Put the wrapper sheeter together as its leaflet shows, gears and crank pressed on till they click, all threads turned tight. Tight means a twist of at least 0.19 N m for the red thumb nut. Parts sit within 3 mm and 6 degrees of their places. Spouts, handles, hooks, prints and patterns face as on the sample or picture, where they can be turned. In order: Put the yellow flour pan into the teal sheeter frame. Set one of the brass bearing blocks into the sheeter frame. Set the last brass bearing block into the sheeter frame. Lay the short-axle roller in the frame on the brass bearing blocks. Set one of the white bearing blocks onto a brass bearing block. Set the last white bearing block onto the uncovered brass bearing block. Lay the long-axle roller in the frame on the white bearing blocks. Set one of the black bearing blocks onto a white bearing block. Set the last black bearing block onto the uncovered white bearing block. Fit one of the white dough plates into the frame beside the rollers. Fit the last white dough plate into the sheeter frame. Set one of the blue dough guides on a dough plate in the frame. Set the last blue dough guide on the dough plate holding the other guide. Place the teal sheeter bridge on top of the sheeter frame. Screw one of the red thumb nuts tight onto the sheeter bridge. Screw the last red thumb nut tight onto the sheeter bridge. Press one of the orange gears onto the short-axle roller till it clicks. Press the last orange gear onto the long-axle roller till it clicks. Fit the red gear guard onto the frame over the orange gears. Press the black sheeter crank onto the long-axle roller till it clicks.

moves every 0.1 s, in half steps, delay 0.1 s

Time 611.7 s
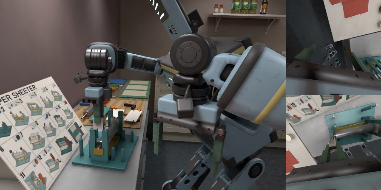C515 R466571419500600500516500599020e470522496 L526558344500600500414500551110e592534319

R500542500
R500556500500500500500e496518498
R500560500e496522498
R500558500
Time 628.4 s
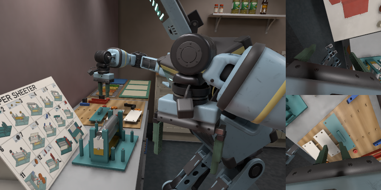C515 R447580530500600500412500548037e497535589 L526558344500600500414500551110e592534319

R473524604500512500500
R475526603500512500500
R474526603502512501500
R473524604502512501500
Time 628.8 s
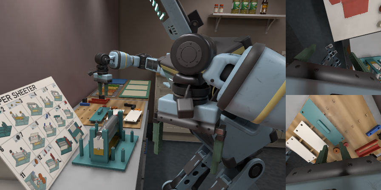C515 R441586555500600499418501557037e508538597 L526558344500600500414500551110e592534319

R474524603500512500500
R475526603500512500500
R475526603502512501500
R473524604502512501500
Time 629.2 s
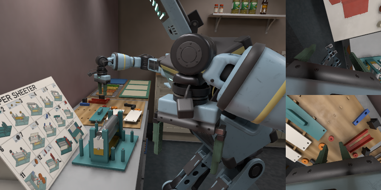C515 R436591575501600499423501563037e510539598 L526558344500600500414500551110e592534319

R474524603500512500500e486498496
R472526602500512500500e479498488
R473524600501512503500e469500485
R476524593502510501500
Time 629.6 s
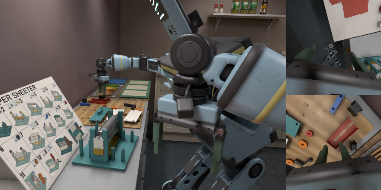C515 R430596598501600499429501570037e508539597 L526558344500600500414500551110e592534319

R478518580502508501500
R482514556502506501500
R488508534502504501500
R495504515
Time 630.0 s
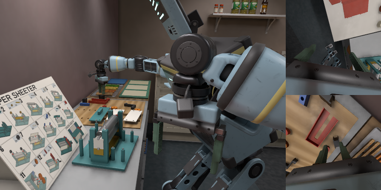C515 R426601617500600500434500575037e498540591 L526558344500600500414500551110e592534319

R498502504
hold
hold
R500506500
R499514502
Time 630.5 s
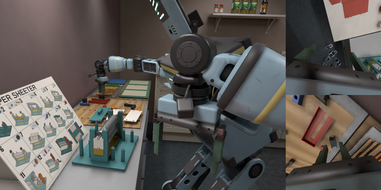C515 R426601618500600501434500575037e498541590 L526558344500600500414500551110e592534319

R499522502
R500526500
R502524501
R500516500
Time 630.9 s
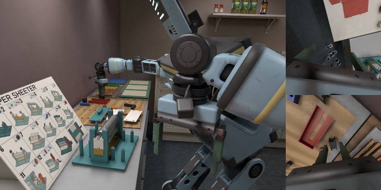C515 R426606618500600501434500575037e497542590 L526558344500600500414500551110e592534319

R500508500
hold
hold
R500500500499500502477
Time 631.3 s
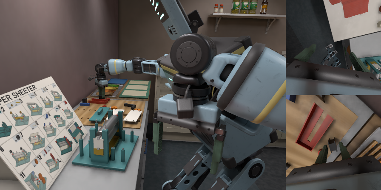C515 R426608618500600501434500575037e497543590 L526558344500600500414500551110e592534319

hold
R500500500
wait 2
R500500500500500500492
hold
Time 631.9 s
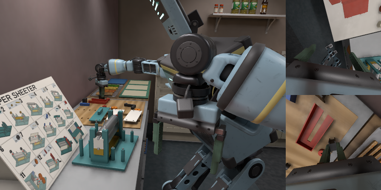C515 R426608618499600500434499575020e497543590 L526558344500600500414500551110e592534319

hold
R500492500
R502482496500502500500
R506470483500504500500
R513462464500506500500
R518458442500510500500
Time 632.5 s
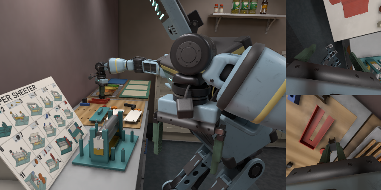C515 R426604617499600500435499576020e499541592 L526558344500600500414500551110e592534319

R525460423501512498500
R527464411501514498500
R529466405498516499500
R531466402498516499500
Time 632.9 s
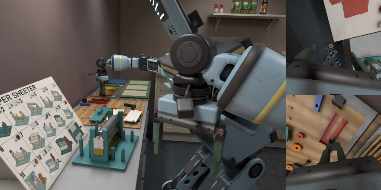C515 R431596601499600502442498581020e509539597 L526558344500600500414500551110e592534319

R532466400498516499500
R531466402498518499500
R531468402498518499500
R531468402498516499500
